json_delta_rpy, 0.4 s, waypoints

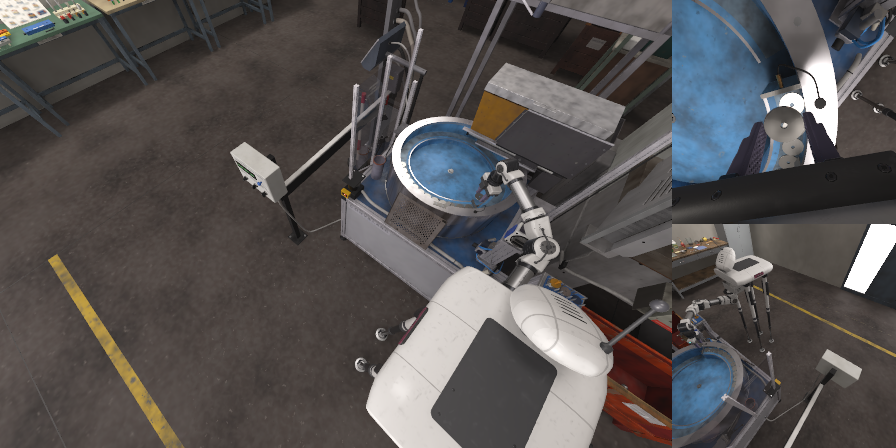R 803 280 196, 3 1 -100, -71 -71 -3, 44. Base. Camera -214 325 1235, 34 33 -88, 68 -73 -1

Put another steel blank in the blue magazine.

{"arm": {"position": {"x": -12.4, "y": -83.4, "z": 50.9}, "rotation": {"roll": 0.0, "pitch": 0.2, "yaw": -0.1}, "grip": 0.31}, "base": {"forward": 0.3, "left": -0.1, "turn_left": 0.0}}
